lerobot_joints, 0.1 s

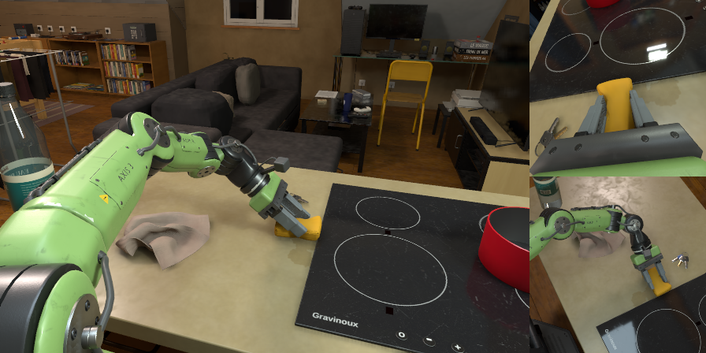R joints -21 82 -38 51 19 54 -92, 583 -114 27, 8 -75 -66, -100 -4 -8, 42. Torso joints 294. Camera -99 -222 478, 86 24 -44, 28 -96 1
{"j1.pos": -20.8, "j2.pos": 82.4, "j3.pos": -37.8, "j4.pos": 50.6, "j5.pos": 18.6, "j6.pos": 54.1, "j7.pos": -91.9, "grip.pos": 45, "t1.pos": 293.6}

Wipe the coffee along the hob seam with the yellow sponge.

{"j1.pos": -23.5, "j2.pos": 78.1, "j3.pos": -36.0, "j4.pos": 62.7, "j5.pos": 19.2, "j6.pos": 50.0, "j7.pos": -92.0, "grip.pos": 42, "t1.pos": 293.5}
